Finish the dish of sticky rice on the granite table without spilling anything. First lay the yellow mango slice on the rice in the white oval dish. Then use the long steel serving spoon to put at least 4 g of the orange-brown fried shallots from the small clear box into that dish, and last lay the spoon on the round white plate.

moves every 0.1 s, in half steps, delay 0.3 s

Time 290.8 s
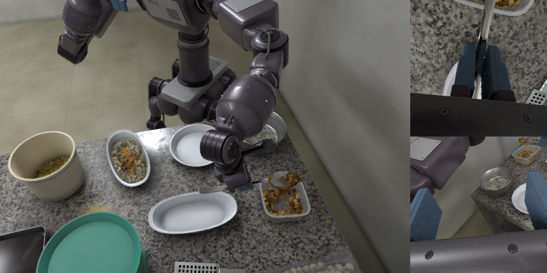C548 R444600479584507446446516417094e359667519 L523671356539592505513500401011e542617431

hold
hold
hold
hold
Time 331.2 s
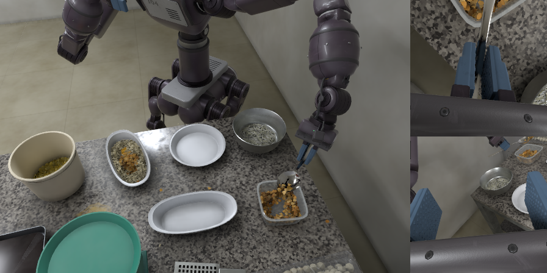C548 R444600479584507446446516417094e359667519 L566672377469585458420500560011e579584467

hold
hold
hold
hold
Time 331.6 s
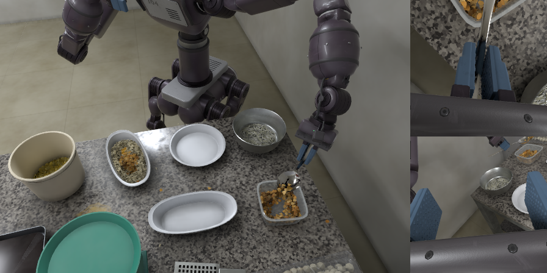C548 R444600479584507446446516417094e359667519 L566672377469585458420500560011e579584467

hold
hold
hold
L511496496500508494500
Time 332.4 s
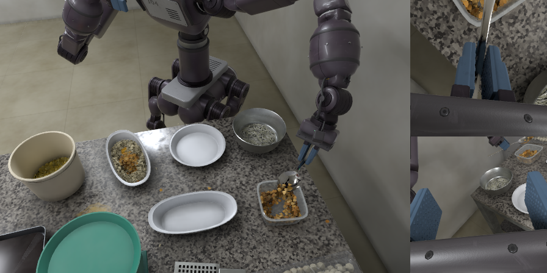C548 R444600479584507446446516417094e359667519 L567672376470586460422502563011e579584467

L538482462507542466500
L534480457507542466500
L529478456507542466500
L524476454507542466500
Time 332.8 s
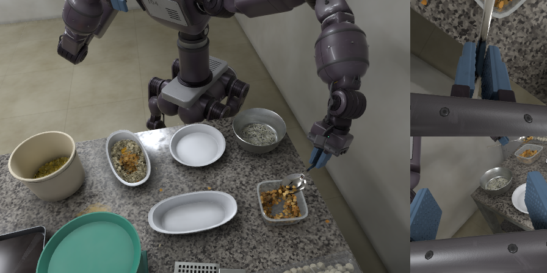C548 R444600479584507446446516417094e359667519 L574669371478593470441511580011e578589463

L515478452507542466500
L509478451507542466500
L502478451507542466500
L496478451507542466500
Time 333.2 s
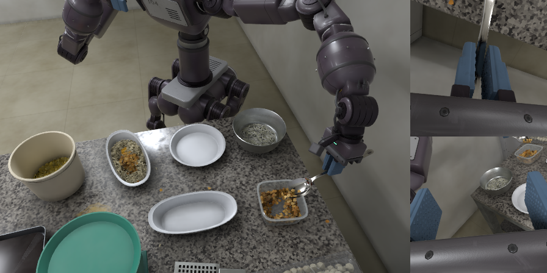C548 R444600479584507446446516417094e359667519 L580664362493598480471517594011e576599456

L489480449505544466500
L483484449505544465500
L479486452507544466500
L475488458506538468500
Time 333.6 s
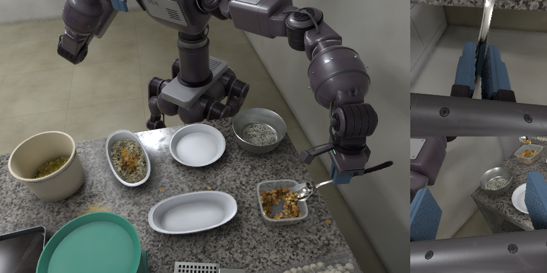C548 R444600479584507446446516417094e359667519 L581660352511598485503515599011e568610446

L476490466506532473500
L478492474503526478500
L483494482503520484500
L490498489501512491500
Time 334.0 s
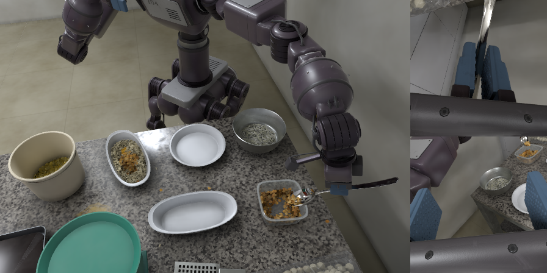C548 R444600479584507446446517418094e359667519 L577658343529594484533506594011e555614437

hold
hold
hold
hold
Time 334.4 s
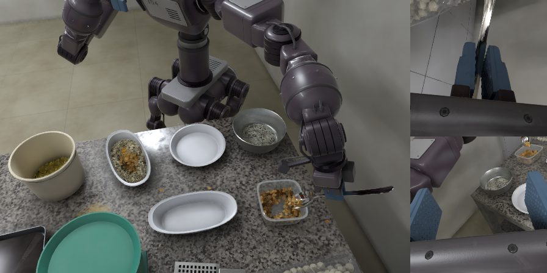C548 R444600479584507446446516417094e359667519 L574657340536591482545500589011e550615435

hold
hold
L498518501
L499536503501500502500
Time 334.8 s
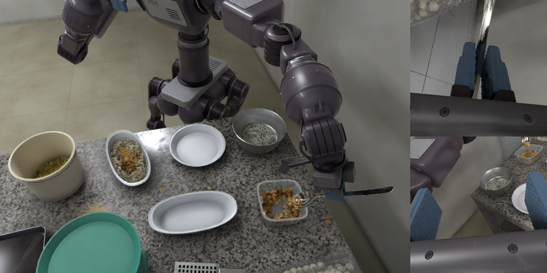C548 R444600479584507446446516417094e359667519 L574657340536591482545500589011e550615435

L499550503
L497548503
L493538504
L492528507
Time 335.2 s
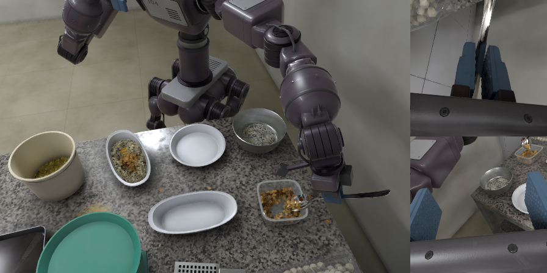C548 R444600479584507446446517417094e359667519 L574662340536592482545500589011e550616435

L492522507
L492520507e508496504
L491518510501500504500
L489516512504500505500
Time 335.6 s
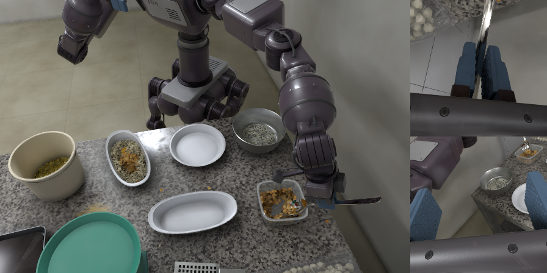C548 R444600479584507446446516417094e359667519 L573669341535592482545500589011e552619435

L488514515504500505500
L486512513504500505500
L484508514502500506500
L482506515
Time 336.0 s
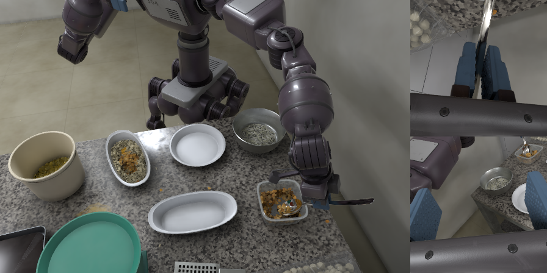C548 R444600479584507446446516417094e359667519 L571673343533593483545500589011e554619436

L482504517501500502500
L483506518503498503500
L493514515506494513500
L505524513510490522500
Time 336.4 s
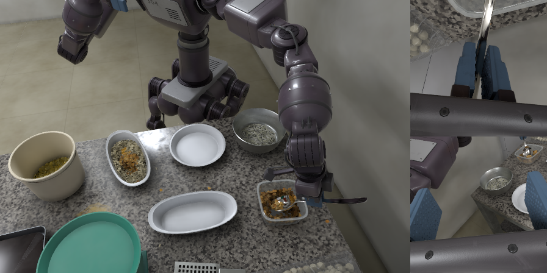C548 R444600479584507446446516417094e359667519 L567675346531594484545500589011e557618438

L509532514512488530500
L510534516514486533500
L506532519513486532500
L505524520512486528500
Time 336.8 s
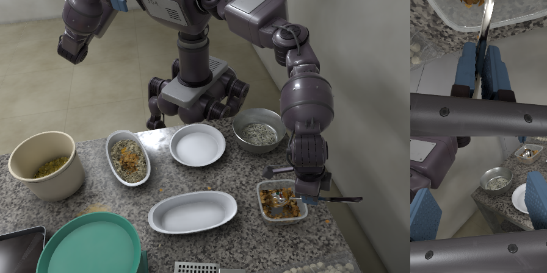C548 R444600479584507446446517417094e359667519 L566678349521597490540501592011e558618439

L502510518509488520500
L500494519505488513500
L501486521503484509500
L504484524501480508500
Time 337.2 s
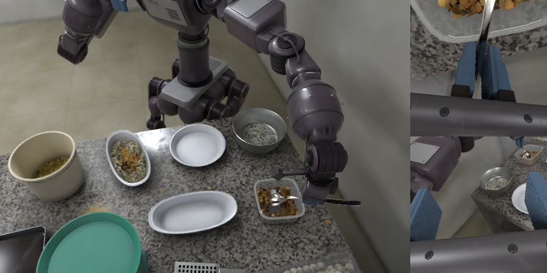C548 R444600479584507446446516417094e359667519 L568684353500600500531500595011e556624438

L509488527502474512500
L513492532503468516500
L512494534502464518500
L510494535500464519500
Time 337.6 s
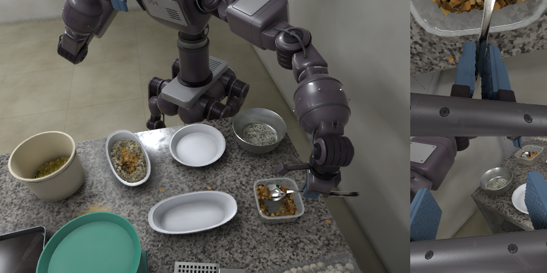C548 R444600479584507446446516417094e359667519 L568682357494600501519501598011e561622441

L508494535498464520500
L507496533498464520500
L503496533497464522500
L500492532495466523500
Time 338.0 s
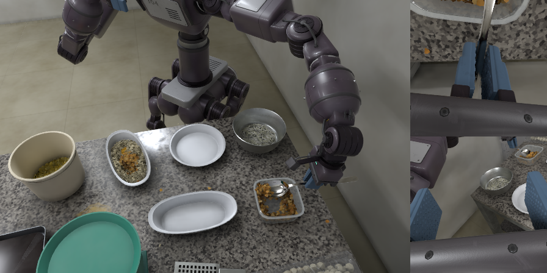C548 R444600479584507446446516417094e359667519 L570680364481598498495501600011e570616447

L498486530495468523500
L497480528493472522500
L493474523493474522500
L493470522492476520500
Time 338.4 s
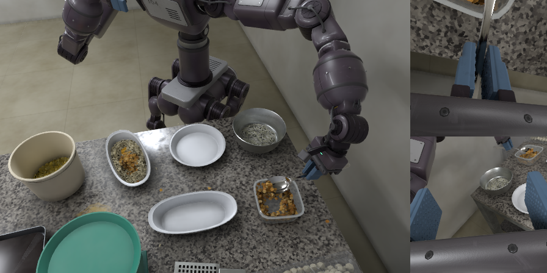C548 R444600479584507446446516417094e359667519 L570679370468594489470501595011e576607455

L493472515493478517500
L494480513494484513500
L496490508496490508500
L499496503
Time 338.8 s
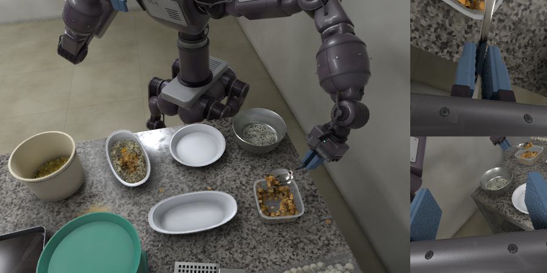C548 R444600479584507446446516417094e359667519 L569674375458588478453500588011e577594460

L500498500499500503500
hold
hold
hold
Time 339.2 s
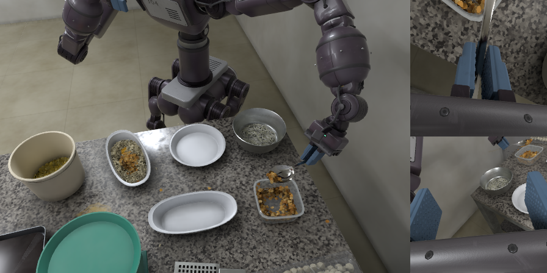C548 R444600479584507446446517417094e359667519 L568672376456586473448500585011e577589462

hold
hold
hold
hold
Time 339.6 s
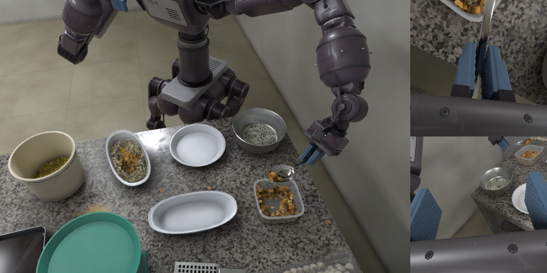C548 R444600479584507446446516417094e359667519 L568672376455585473448500585011e577589462

hold
hold
hold
hold
